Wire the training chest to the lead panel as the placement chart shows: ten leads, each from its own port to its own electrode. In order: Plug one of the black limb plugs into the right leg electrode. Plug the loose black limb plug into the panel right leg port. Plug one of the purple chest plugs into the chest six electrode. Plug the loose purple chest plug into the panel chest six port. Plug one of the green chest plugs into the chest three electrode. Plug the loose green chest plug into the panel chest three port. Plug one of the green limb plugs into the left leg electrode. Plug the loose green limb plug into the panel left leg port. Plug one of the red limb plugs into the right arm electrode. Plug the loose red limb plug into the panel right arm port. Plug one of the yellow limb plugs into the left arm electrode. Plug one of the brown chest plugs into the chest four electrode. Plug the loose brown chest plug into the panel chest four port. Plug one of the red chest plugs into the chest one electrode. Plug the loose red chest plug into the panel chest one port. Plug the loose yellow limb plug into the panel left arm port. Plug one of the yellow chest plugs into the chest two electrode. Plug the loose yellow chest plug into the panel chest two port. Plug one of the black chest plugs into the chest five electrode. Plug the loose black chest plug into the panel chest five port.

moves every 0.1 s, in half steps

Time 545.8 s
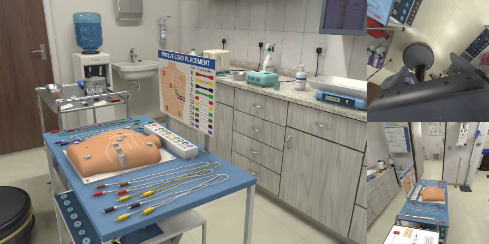C519 R268554566500600500485500401110e220474632

hold
R500494500
R500480500e500482500
R500464500e500464500
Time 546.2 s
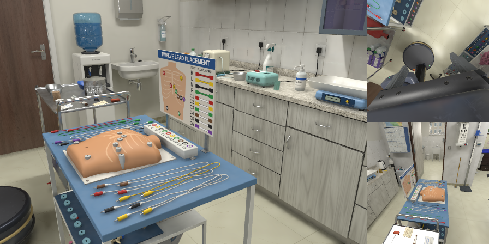C519 R268552566500600500485500401110e220472632

R498460501e500456500
R498468501e500462500
R500480500e500478500
hold
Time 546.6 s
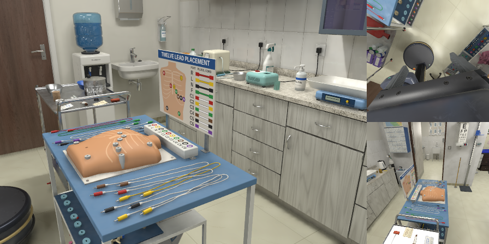C519 R268545566500600500485500401110e220465632

hold
hold
B502497502
B504491505
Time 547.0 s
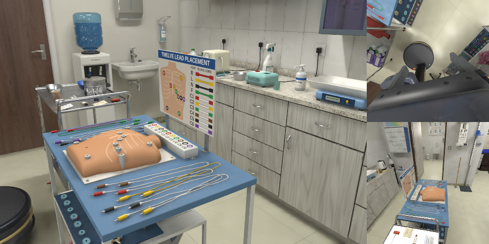C519 R268545566500600500485500401110e220465631

B507485509
B510480513
B513475516
B515470519
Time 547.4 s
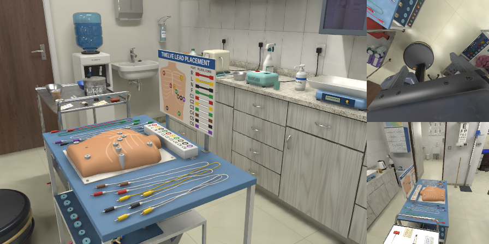C519 R275545559500600500489500401110e224465624

B518464522
B521460526
B523456528
B525452531
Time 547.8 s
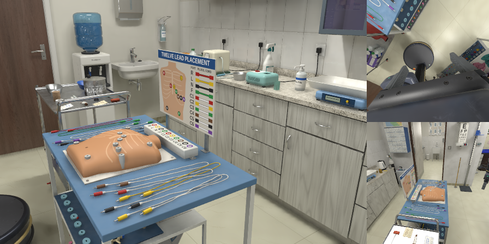C519 R289545546500600500497500400110e232465608

B527448533
B529445534
B530443536
R500500500 B532440539
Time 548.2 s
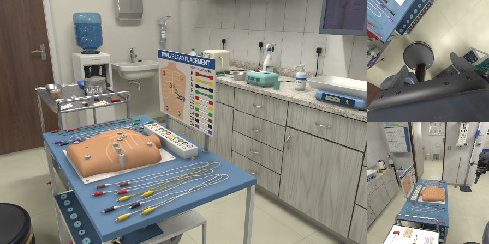C519 R307545533500600500507500400110e246465587

B533438540
B534437540
B535436541
B534436540
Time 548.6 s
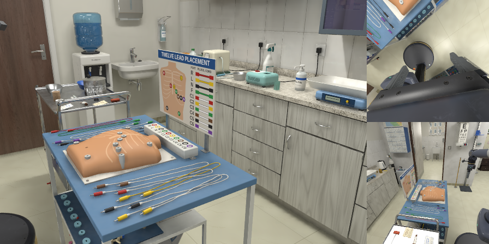C519 R335545517500600500521500402110e265465565

B533437540
B533437541
B534437540
B532439538
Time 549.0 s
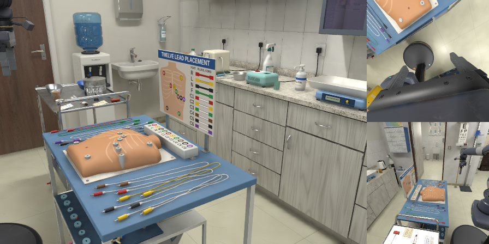C519 R362545506500600500532500405110e286465545

B531441538
B530444537
B529446534
B526450531
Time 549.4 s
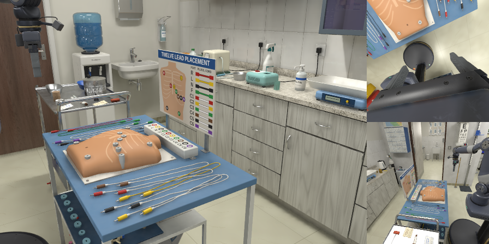C519 R384545500500600500541500409110e307465529

B524454529
B522458527
B519463524
B517467521
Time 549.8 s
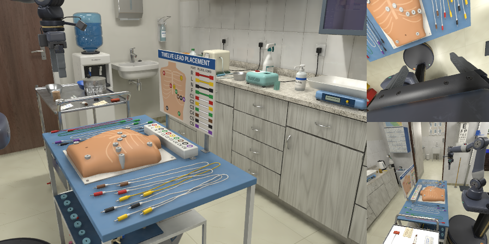C519 R403545497499600500549500413110e324465520

B514472517
B511478514
B508483511
B505489507
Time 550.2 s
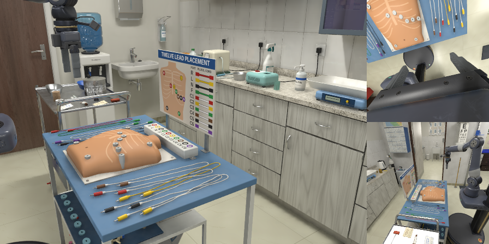C519 R414545496499600500553500415110e334465515

B503495503
hold
hold
hold
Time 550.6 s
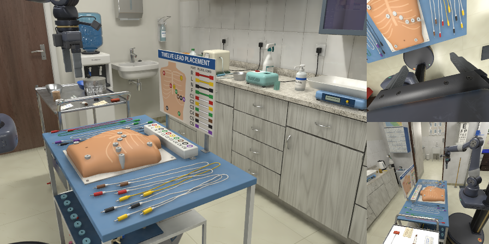C519 R414545496500600500553500415110e335465514

hold
R497500503500500500460
R489498518500496500460
R480496539500494500460
R471498563501494502460
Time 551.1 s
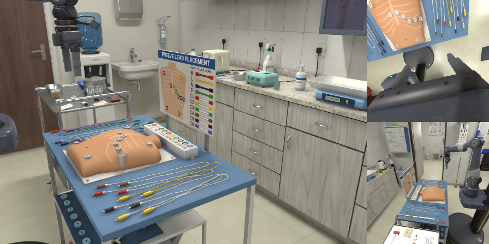C519 R412545500500600500555500417092e332464515

R462500581503494505460
R457508593504492507460
R454516596504492509460
R454528596503492513460
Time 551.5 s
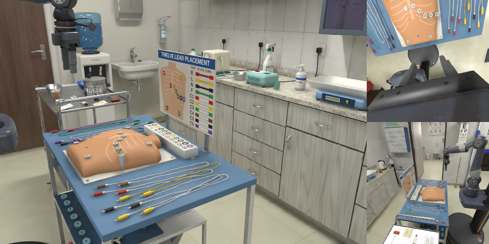C519 R403546519495600502559504420056e326463519

R456538596502492519465
R459548593501492523500
R460556589498494524500
R463562584494494525500
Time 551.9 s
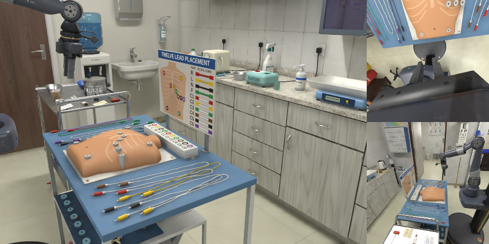C519 R394556539480598500562513423021e331464522

R464568580492494527500
R467572576490496526500
R469572571488498524500
R469578569486498523500
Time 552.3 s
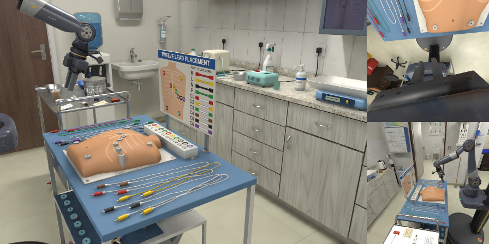C519 R387572556461592491562518424021e347469533

R472580563484500523500
R473582561481500520500
R474582557482500516500
R472586555482502514500
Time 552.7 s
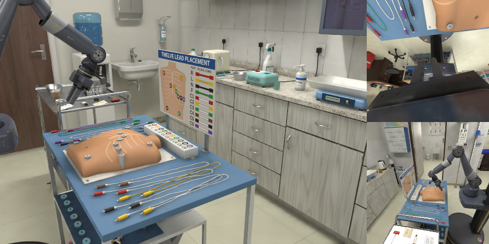C519 R381590570448582478560517421021e361482550

R473588553481502512500
R474590549481502510500
R476592548482502508500
R477592544482502506500
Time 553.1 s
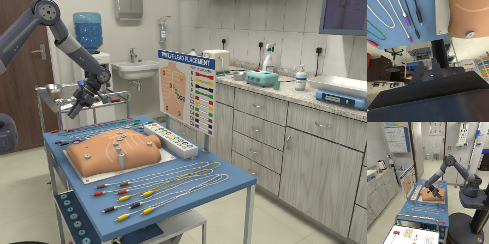C519 R375610582441573467557509419021e370500567

R478592542483504504500
R482582533487504501500
R484570523492504500500
R488552514494502501500
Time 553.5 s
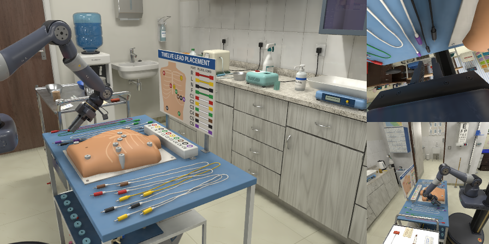C519 R372626589439568460556502417021e374518579

R494536507
R498518501
R499504498500500500500
R499498498
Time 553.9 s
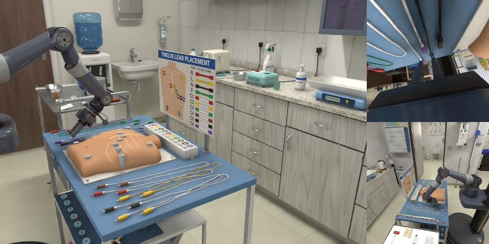C519 R370633591438567459555500417021e374523581

hold
hold
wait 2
R499496496
hold
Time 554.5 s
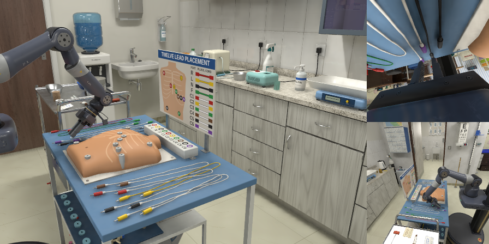C519 R370633590438567459555500417021e374523581

hold
hold
R486506482500500502500
R473514465499500504500
R466522455496500507500
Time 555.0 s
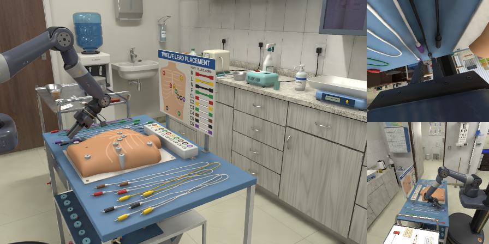C519 R367635587437566458555500417021e375523581

R464530454494502509500
R474532469
R489530485
R497520495500500500500
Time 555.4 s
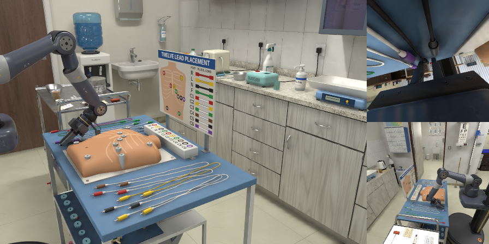C519 R362640581434561457554500416021e376527581

R497524495500500500500
R497528495
R497530495503500497479
hold
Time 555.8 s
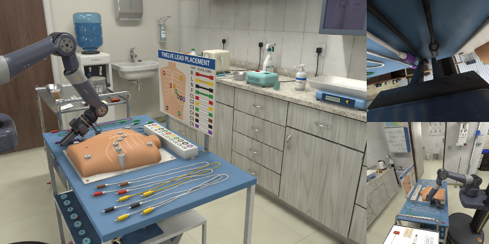C519 R362640581433559456554500416021e377529581

R497528495
hold
hold
hold
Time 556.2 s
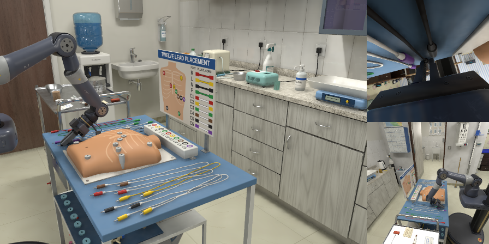C519 R363640580433559456555500416011e377529581

hold
R498514500505500495510
R500502500505500495507
R503498497503500495500
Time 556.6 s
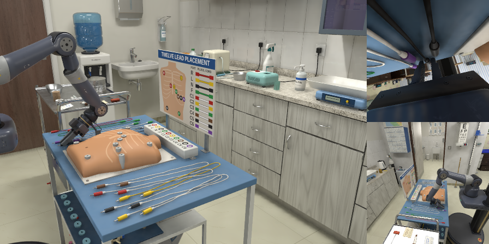C519 R362640581433560457554500416018e376528581

hold
R506496499
R508496502
R506500501
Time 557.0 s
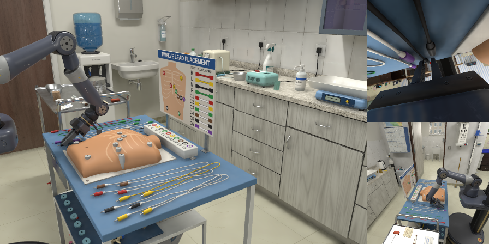C519 R364639581434561457554500416018e377527580

R502506500500500500482
hold
R498500500
hold
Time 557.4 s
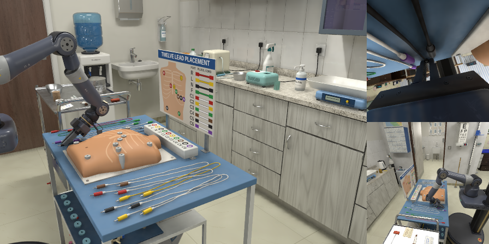C519 R364640581434561457554500416011e377528581

hold
hold
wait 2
R501486496505500495500
R501472496509500490500
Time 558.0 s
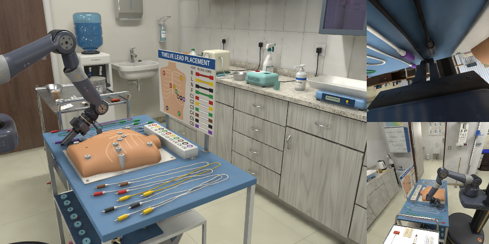C519 R364639581434563458554500416011e377526580

R502462492513500480500
R504462491516500475500
R507460487521500472500
R510462486522500470500
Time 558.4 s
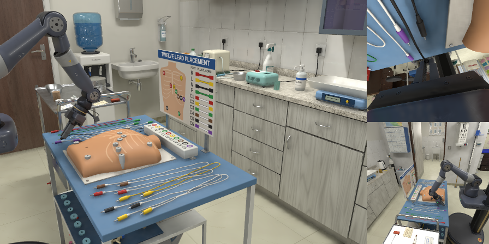C519 R366630579449580468554502416011e371508574

R510462484522500468500
R511462482522502468500
R513464480522502470500
R513466480522502470500
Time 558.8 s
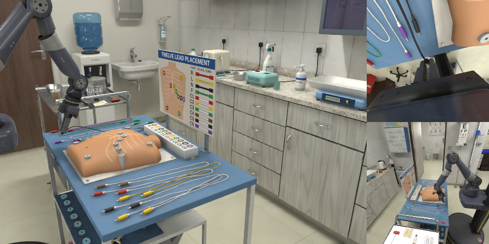C519 R368622575469594483554503416011e363491564

R513468479522502468500
R514470477522502468500
R516470477520502468500
R516472475520502468500
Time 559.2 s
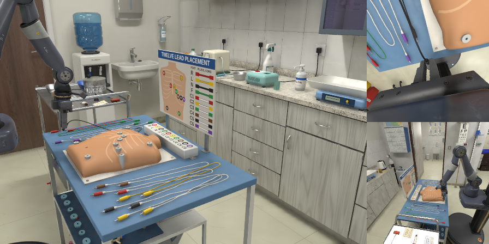C519 R372616571493600500554504416011e354479553

R516474475520504468500
R519476474520504468500
R522476470519506465500
R524476469519506465500
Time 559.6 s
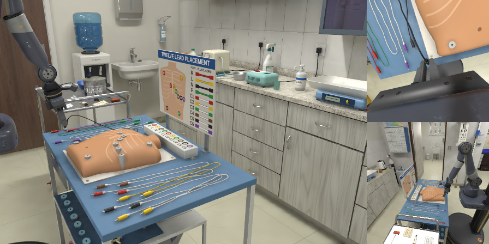C519 R375611565515598513552503414011e348472544

R524480467516506467500
R530484462516510467500
R535490457514512466500
R539496456514512466500
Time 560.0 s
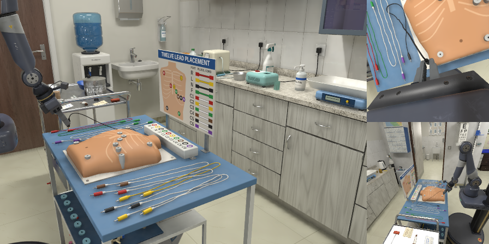C519 R382607557543587523546502411011e349471539

R541508458511512470500
R537522464508512475500
R528530478504508484500
R516528492501504494500
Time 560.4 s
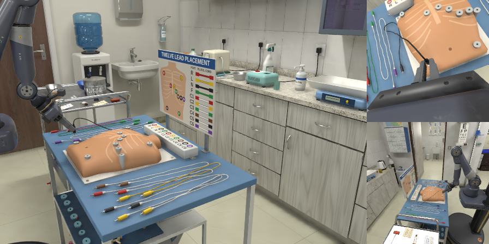C519 R389612551556579524540500408011e366481541

R507516498
hold
hold
hold
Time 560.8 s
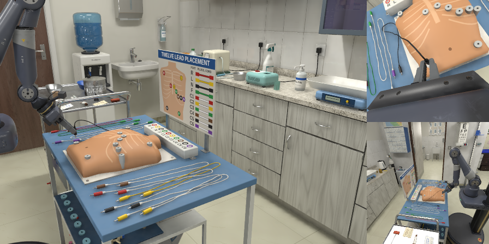C519 R390614550557579524539500408011e369484542

hold
R500500500
R502500500
hold
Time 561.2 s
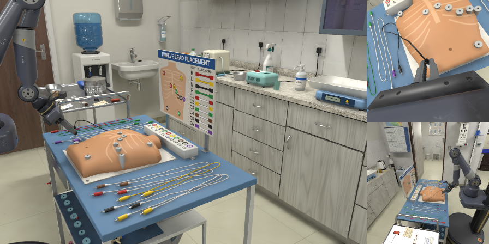C519 R390614551557579524539500408011e369484542

R500500500
hold
hold
R494512499
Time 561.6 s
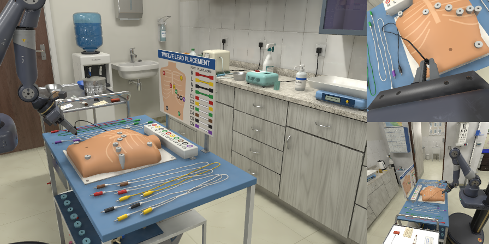C519 R390614551557579524539500408011e369484542

R492524500
R494524501
R498516500
R500512498
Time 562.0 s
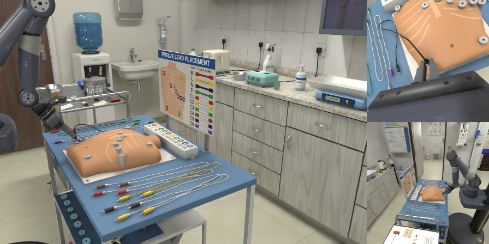C519 R389619551557579524539500408011e375490546

R500508498
R500508500
R500508500
hold
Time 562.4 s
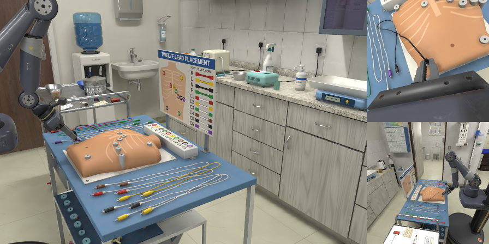C519 R389620551557579524539500408011e377493547

hold
R500512500
R498522500
R498524500
R498524500
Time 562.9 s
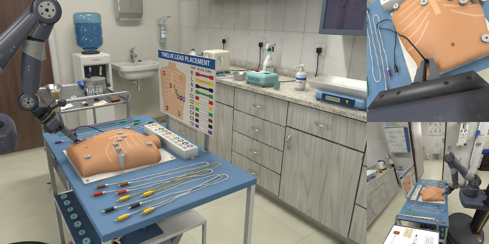C519 R389622551558578525539500408011e380497548

hold
R500514500
R500508500
R498500500
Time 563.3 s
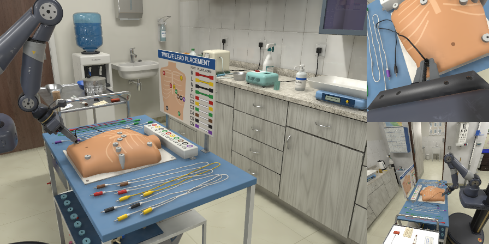C519 R389622551558578525539500408011e380497548

R498498500
hold
hold
R498498500500500500510
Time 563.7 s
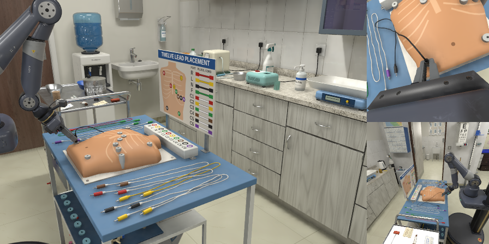C519 R389622551557579524539500408011e379496548

hold
hold
hold
hold
hold
